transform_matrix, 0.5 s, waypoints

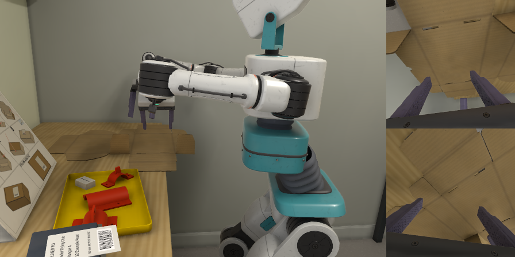R 586 -299 889, 5 34 -94, -87 48 13, 128. L 468 -143 890, 13 -59 -80, 97 24 -2, 90. Base. Camera 181 967 1201, 12 -95 -27, -99 -14 3
right matrix: -0.490 -0.870 0.049 0.586 -0.812 0.476 0.337 -0.299 -0.316 0.125 -0.940 0.889; gripper: 0.128
left matrix: -0.201 0.971 0.127 0.468 0.772 0.237 -0.589 -0.143 -0.602 -0.021 -0.798 0.890; gripper: 0.090
base: 0.000 0.000 0.000

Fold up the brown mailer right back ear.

right matrix: -0.843 -0.490 0.221 0.635 -0.352 0.814 0.462 -0.321 -0.406 0.311 -0.859 0.885
left matrix: -0.211 0.966 0.148 0.500 0.789 0.258 -0.557 -0.237 -0.576 -0.001 -0.817 0.837
